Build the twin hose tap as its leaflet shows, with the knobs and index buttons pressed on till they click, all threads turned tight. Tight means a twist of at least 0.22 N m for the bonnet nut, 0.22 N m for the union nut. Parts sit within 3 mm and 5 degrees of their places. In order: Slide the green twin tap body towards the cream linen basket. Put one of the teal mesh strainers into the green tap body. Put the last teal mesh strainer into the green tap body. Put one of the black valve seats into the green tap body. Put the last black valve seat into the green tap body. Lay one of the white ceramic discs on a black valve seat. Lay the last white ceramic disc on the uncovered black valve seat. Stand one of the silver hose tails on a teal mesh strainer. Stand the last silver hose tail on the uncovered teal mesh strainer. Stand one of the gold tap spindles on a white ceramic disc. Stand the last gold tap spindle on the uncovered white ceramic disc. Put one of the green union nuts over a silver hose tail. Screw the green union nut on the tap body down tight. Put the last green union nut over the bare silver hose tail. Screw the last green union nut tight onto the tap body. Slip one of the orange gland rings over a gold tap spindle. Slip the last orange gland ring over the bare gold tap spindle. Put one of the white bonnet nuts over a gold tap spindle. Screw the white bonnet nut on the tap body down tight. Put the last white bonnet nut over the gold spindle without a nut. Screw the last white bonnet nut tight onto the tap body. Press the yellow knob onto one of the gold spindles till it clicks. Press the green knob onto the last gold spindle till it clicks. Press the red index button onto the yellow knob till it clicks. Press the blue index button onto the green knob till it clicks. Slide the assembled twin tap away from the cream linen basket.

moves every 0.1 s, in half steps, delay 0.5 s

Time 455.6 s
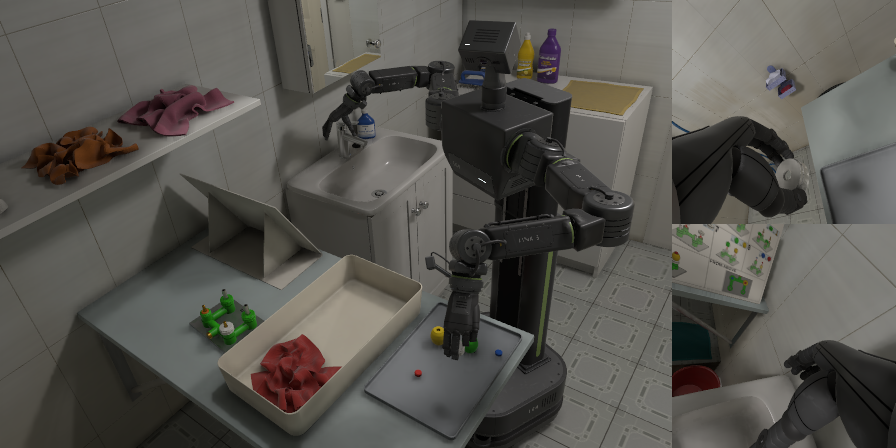C533 R483699707500600500400500499081t513490603i518589604m503590605r489590602l476588586e576665733 L535700449499600500535500594031t513484604i520441606m505440606r492465548l481465544e619658486

B524499431
B526498426
B527498422
B528498420
B528498419
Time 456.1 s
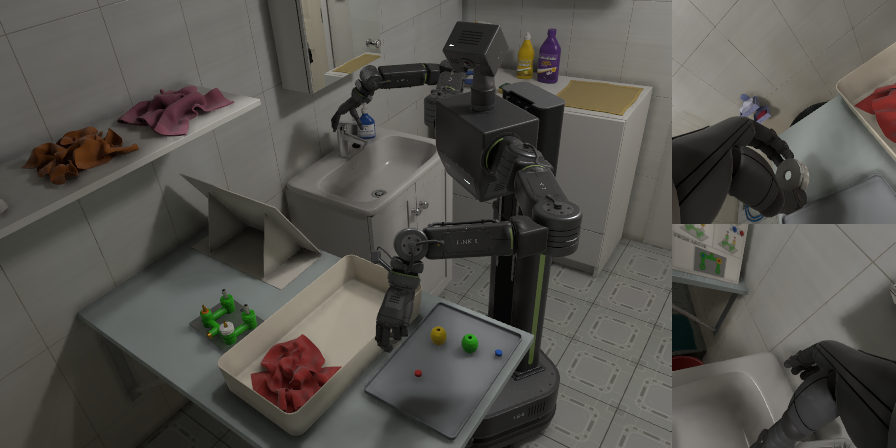C533 R492699723500600500401500516081t513490603i518589604m503590605r489590602l476588586e586665733 L500700459500600501550500587031t513484604i520441606m505440606r492465548l481465544e592658482

B528498420
B527498423
B526499428
B523499434
B521499440
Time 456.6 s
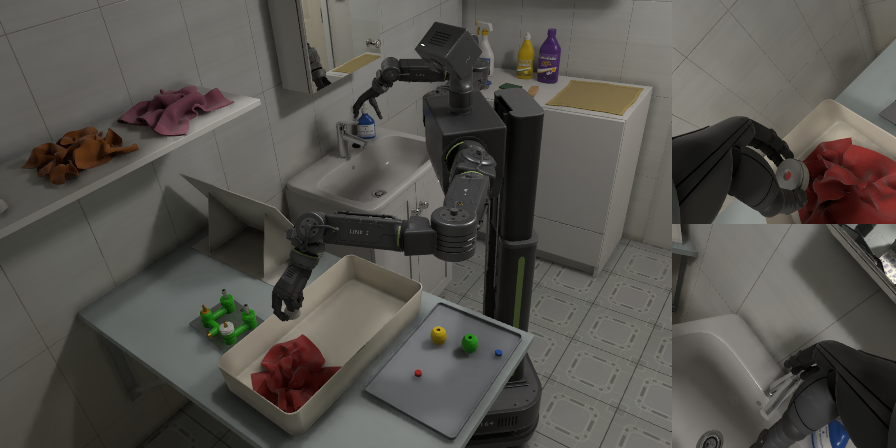C533 R512699745500600500410500543081t513490603i518589604m503590605r489590602l476588586e606665728 L446700490500600501572500569031t513484604i520441606m505440606r492465548l481465544e542658486

B518499448
B515500458
B511500468
B508500478
B504500489
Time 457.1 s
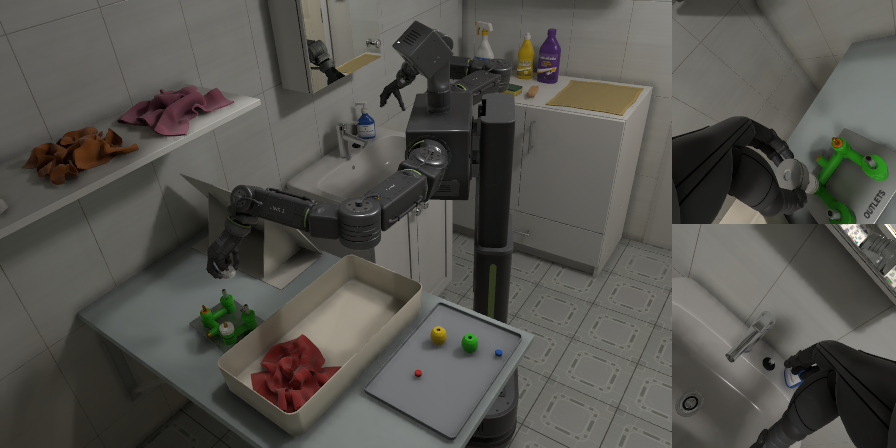C533 R537699761500600500424500565081t513490603i518589604m503590605r489590602l476588586e623665719 L405700533500600501588499547031t513484604i520441606m505440606r492465548l481465544e495658504

hold
hold
hold
hold
hold
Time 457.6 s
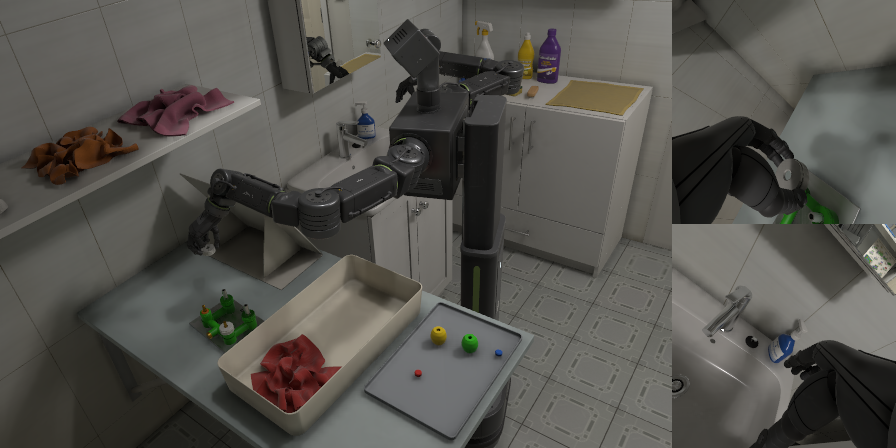C533 R550699766500600500433500575081t513490603i518589604m503590605r489590602l476588586e631665712 L390700556500600500593500536031t513484604i520441606m505440606r492465548l481465544e473658518

L499510488500490500500
L497520475500480500500
L492532461500470500500
L491538455500464500500
L490544450500460500500
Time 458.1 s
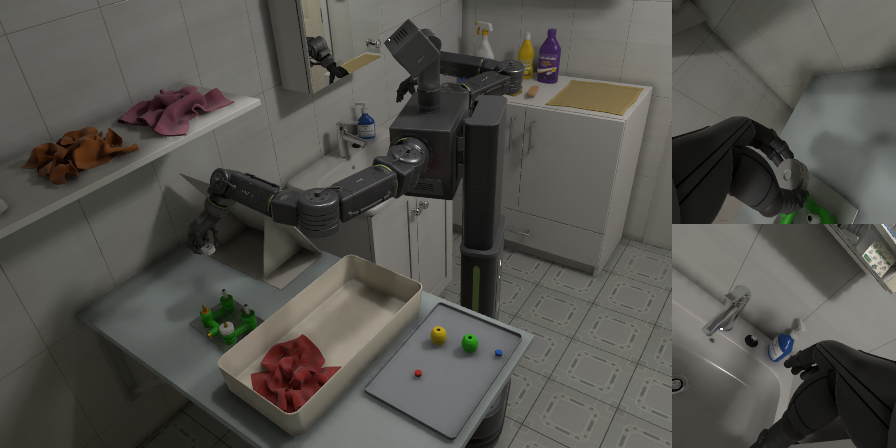C533 R550699765500600500433500575081t513490603i518589604m503590605r489590602l476588586e631665712 L390700556500600501593500536031t513484604i520441606m505440606r492465548l481465544e472658518

L490544448500456500500
L488546446498456502500
L488546448498456502500
L490548448498456500500t500491498m500506498r500499499
L491550453500456500500t501489498i500505499
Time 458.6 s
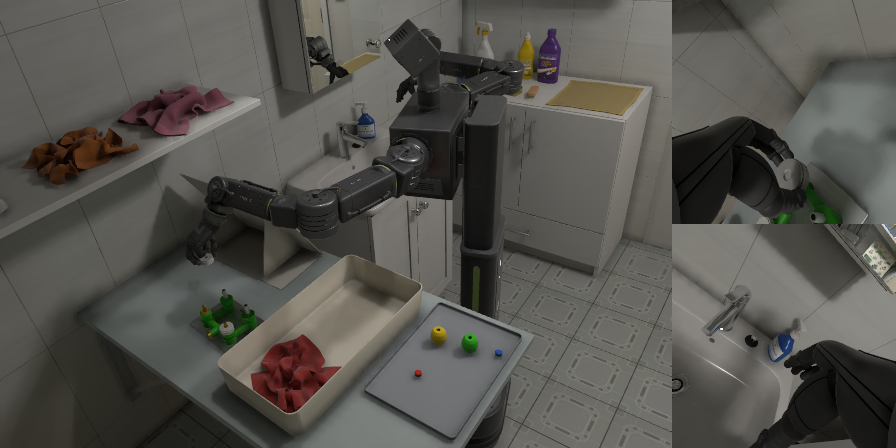C533 R550699765500600500433500575081t513490603i518589604m503590605r489590602l476588586e631665712 L388706550500600501586499551031t513484604i520441606m505440606r492465548l481465544e472660519

L491550457500458500500l500500499e479502528
L492550463500462502500e474500529
L495542471498468502500
L498534482498476502500
L501522490t500491498i499504499
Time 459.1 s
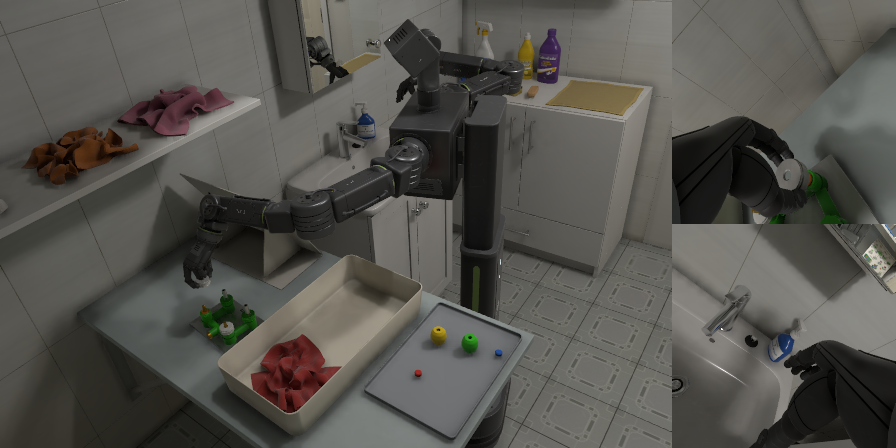C533 R550699765500600500433500575081t513490603i518589604m503590605r489590602l476588586e631665712 L385716539500600501565499576031t513484604i520441605m505440606r492464548l481465544e469662522

L500512496500494500500t500492499i499503499m500504499
L502502498l501500501
hold
Lt501492499
hold
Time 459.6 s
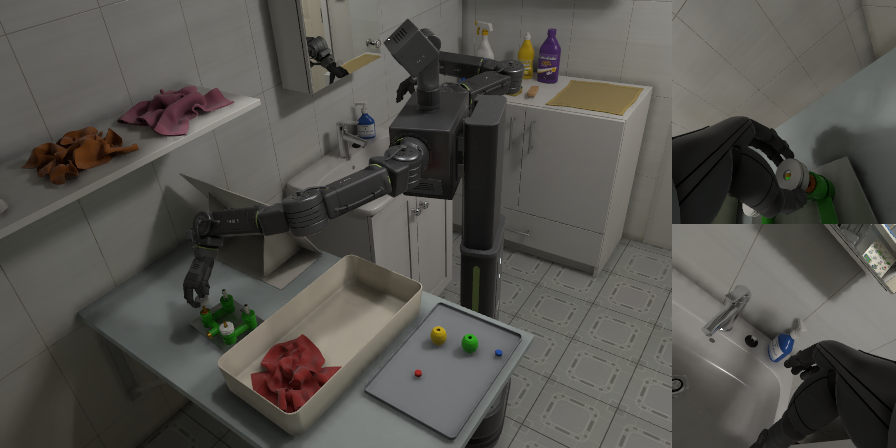C533 R550699765500600500433500575081t513490603i518589604m503590605r489590602l476588586e631665712 L384726533500600500545500589031t513484604i520441605m505440606r492464547l481465543e464663527

L500502498
L500506500
L500512500
L502518500
L502520500
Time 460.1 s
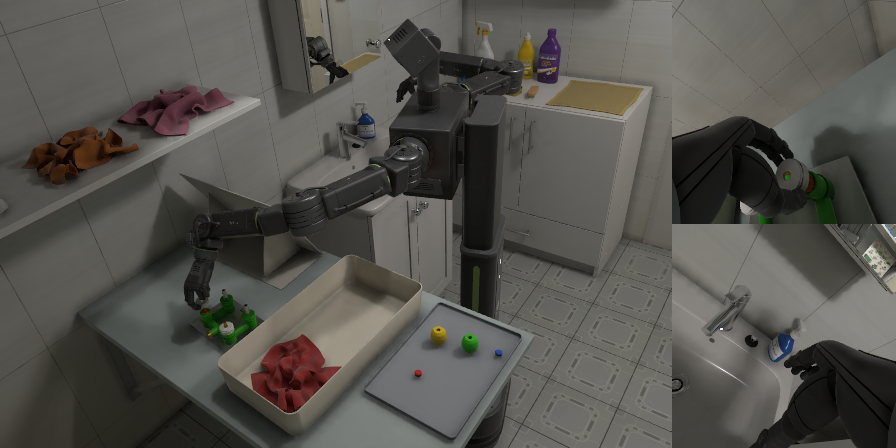C533 R550699765500600500433500575081t513490603i518589604m503590605r489590602l476588586e631665712 L384727533500600500543500590031t513484604i520441605m505440606r492464548l482465544e464664528

L502522500
L502520500
L502518498
L502514498
L500510498
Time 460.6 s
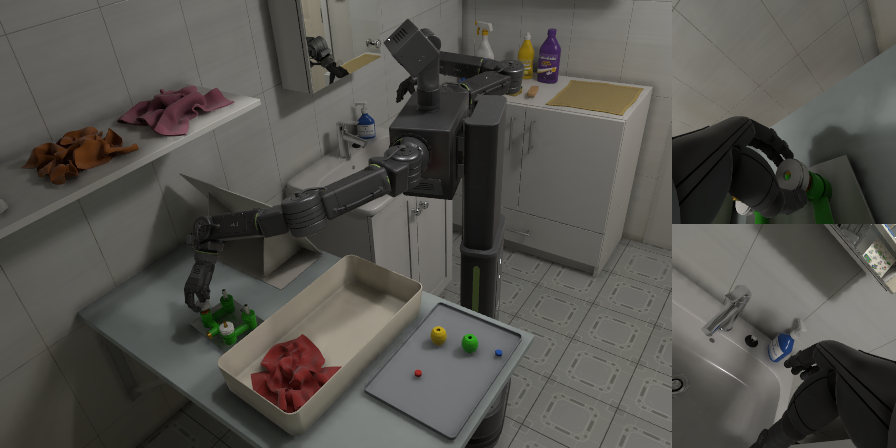C533 R550699765500600500433500575081t513490603i518589604m503590605r489590602l476588586e631665712 L384729533500600500543500590031t513484604i520441605m505440606r492464548l482465544e463664528

hold
L502502500
hold
hold
hold
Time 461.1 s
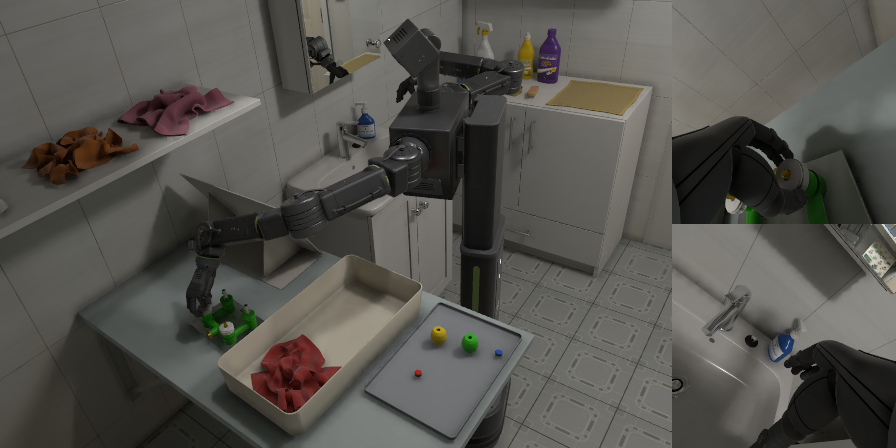C533 R550699765500600500433500575081t513490603i518589604m503590605r489590602l476588586e631665712 L384733533500600500544500590031t513484604i520441605m505440606r492464548l482465544e463666529

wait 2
L502500498500538500500t500488498i500505499m500507498r500501500
L504502500500578500500t500486497i500506499m500508497
L504502500500608500500t500485497i499507499l500500499e556496430
L504502500500618500500t500483496i499507498m500509497r500499499
L504502500500622500500t500482496i499509498m500510497
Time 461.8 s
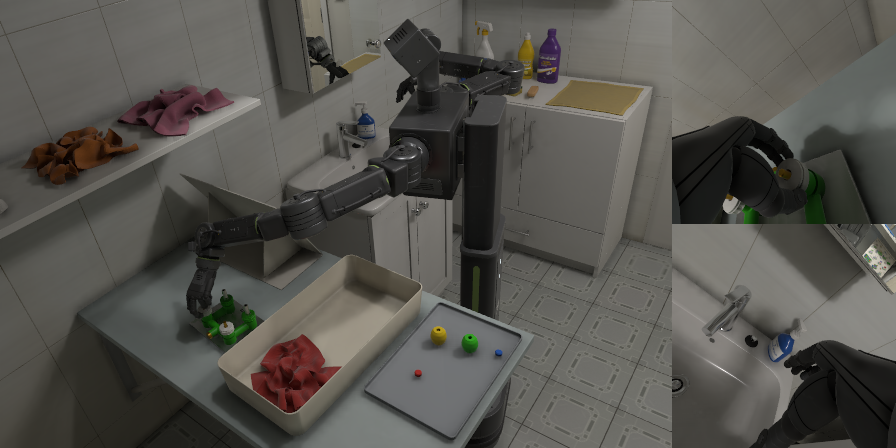C533 R550699765500600500433500575081t513490603i518589604m503590605r489590602l476588586e631665712 L383734533500600500543500590031t513484604i520440605m505440606r492464548l482465544e462666529

L504502500502622502500t500480495i499510498m500511497
L504500498502618502500l500499500
L504500498502612502500
L502500496502608502500m500512496
L502500496502608502500
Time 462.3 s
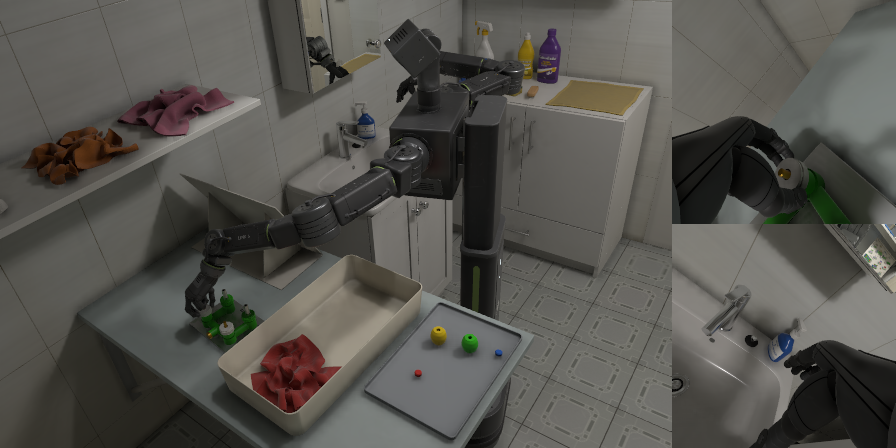C533 R550699765500600500433500575081t513490603i518589604m503590605r489590602l476588586e631665712 L384734533501600500587499550030t513483604i520441605m505440605r492464547l482465543e470666520

L502500498502612502500
L500500498502616502500
L500500500504600502500
L502500500504564502500
hold
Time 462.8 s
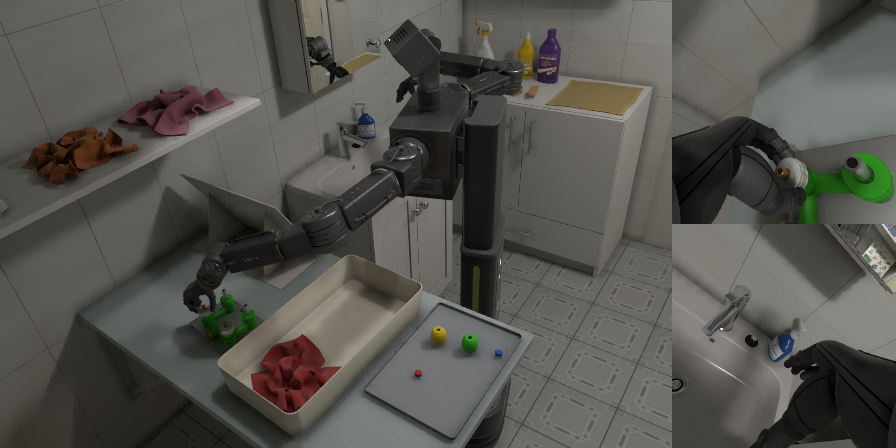C533 R550699765500600500433500575081t513490603i518589604m503590605r489590602l476588586e631665712 L384734533502600499595498470029t513482604i521441605m505440606r492464547l481465543e475668515

hold
hold
hold
L500500500500490500500t499488498i499506499m500507498
L500500500500474500500t499496500i500502500m500503500e520482470
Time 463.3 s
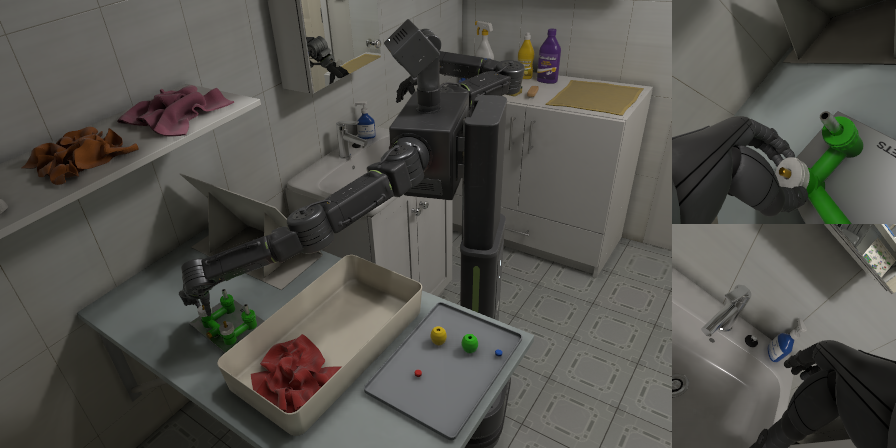C533 R550699766500600500433500575081t513490603i518589604m503590605r489590602l476588586e631665712 L384734533500600500556500417029t515483604i521441605m506440605r492464547l481465543e465674527

L500500498500440500500t500500499i500499500m500499500
L500502496500408500500t501500500i500498500m500498500
L502502498500392500500t501501500i500498500m500498500
L504498500502390504500t501502500i500498500m500498500
L504496504502392504500t500504500i499495500m500495500r500501501l500501501
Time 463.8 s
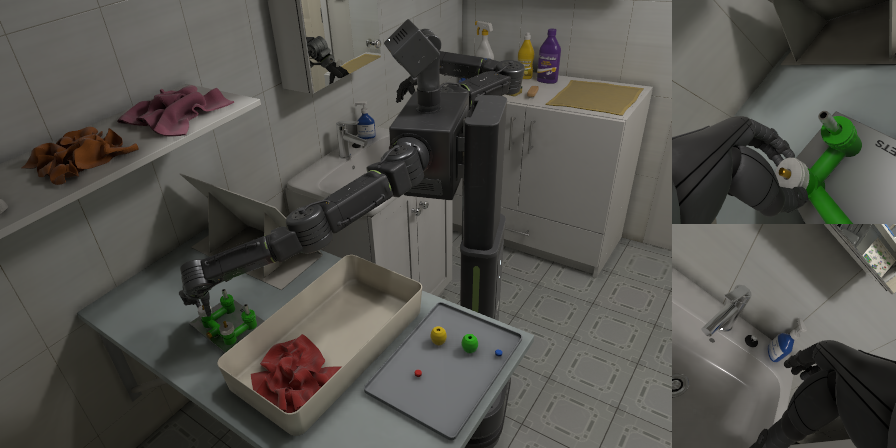C533 R550699766500600500433500575081t513490603i518589604m503590605r489590602l476588586e631665712 L384734533500600500557500418030t514484605i521441606m506440605r492464547l481465543e465675527

L502496504502392504500t499502500i499495499r500500503l501502504
L498494502502388504500r500501504l500501503
L496496500500382504500t499500500i499499500r500503504l501501504e473488523
L496494498500376504500r500502503l500501503
L498496498498374504500t499500500i500501500r500501504l500501503
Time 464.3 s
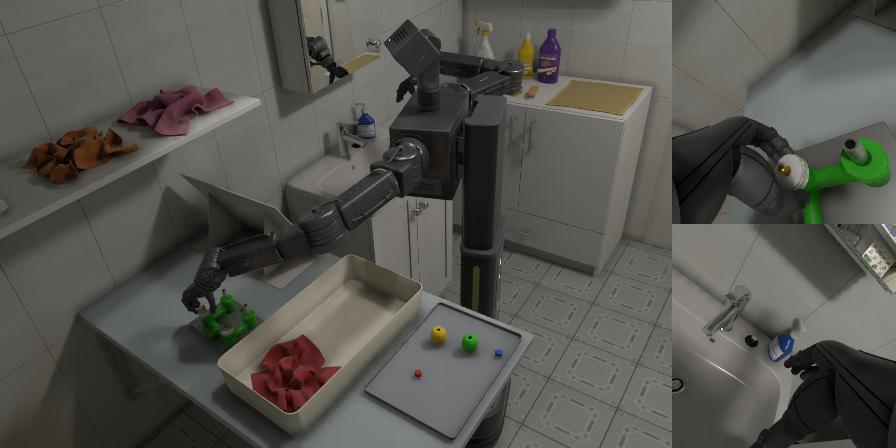C533 R550699765500600500433500575081t513490603i518589604m503590605r489590602l476588586e631665712 L384735532502600499595498470036t514486604i522437606m506437606r492464547l481465543e474668516

L500498498498372502500i500501500m499501500l500501502e433496573
L502498498496372500500l500500501
L502496500496392498500r500500501l501500501
L504498500498430498500
hold
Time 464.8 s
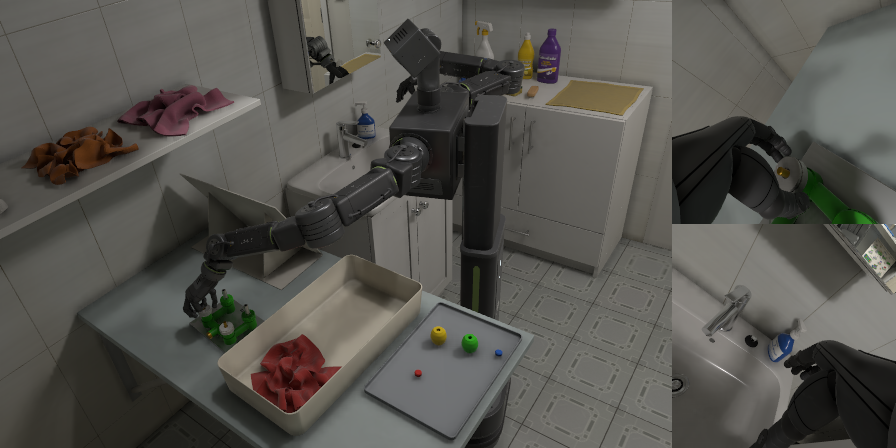C533 R550699765500600500433500575081t513490603i518589604m503590605r489590602l476588586e631665712 L384735533501600502586499551042t513488604i520433605m506433606r492466552l482467548e472665518

hold
hold
hold
L502500500498502500500t500498500i500502500m500503500
L502500500498506500500t500495500i500505500m500506500
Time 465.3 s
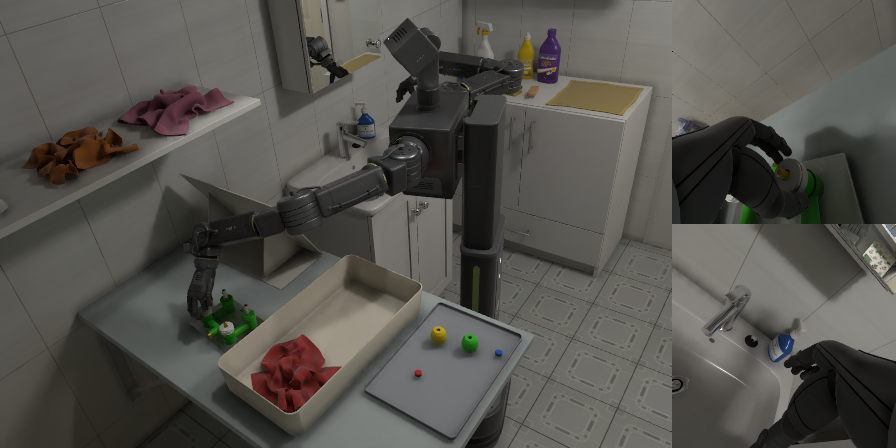C533 R550699766500600500433500575081t513490603i518589604m503590605r489590602l476588586e631664712 L383734533500600501530500596041t513488604i520434605m505434606r492466555l482467550e460666533

L504498500498510500500i500505500
L504498498500510500500t500495500i500505500m500506500
L502498498500514500500t500501500i500505500m500501499
L502498498500524500500t500497500i500502500m500503499
L502500500500558498500t500488498i499505499m500506498r500500498l500500499e529490457
